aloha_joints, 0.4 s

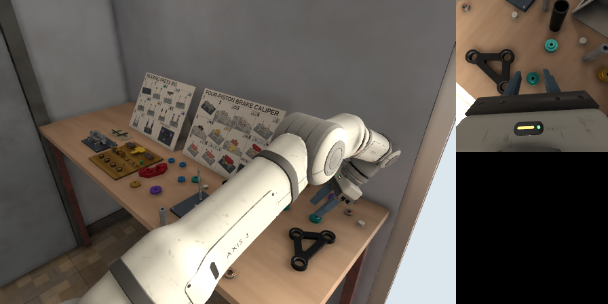R joints 9 67 50 25 91 40, 703 -3 49, -36 48 -80, 81 59 -1, 45. Torso joints 519. Base. Camera 46 -217 571, 68 56 -47, 63 -78 -1
[0.151, 1.171, 0.864, 0.431, 1.595, 0.692, 0.41, 0.519, 0.000, 0.000, 0.000]

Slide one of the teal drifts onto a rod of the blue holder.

[0.153, 1.176, 0.865, 0.442, 1.583, 0.700, 0.41, 0.519, 0.000, 0.000, 0.000]
